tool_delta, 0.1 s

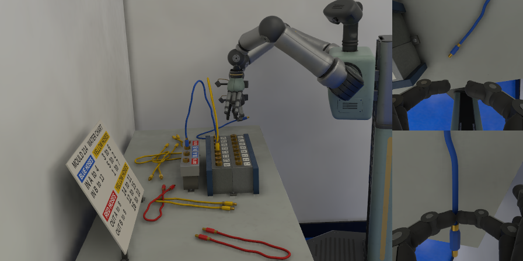R 177 673 2301, 0 100 0, -32 0 95, 0, tips 0 -11 130, 23 77 145, 0 6 131, -23 83 143. L 153 548 2051, -3 100 -5, 31 6 95, 17, tips 0 18 129, 23 -101 131, 0 -16 131, -23 -103 129. Base. Camera 726, -2 30 95, 100 5 0

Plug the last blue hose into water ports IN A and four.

R500500500t500510493i500500500m500485490r500505497 L497515551500492500501t500500500i500498498m500500500r500500500 B500500500
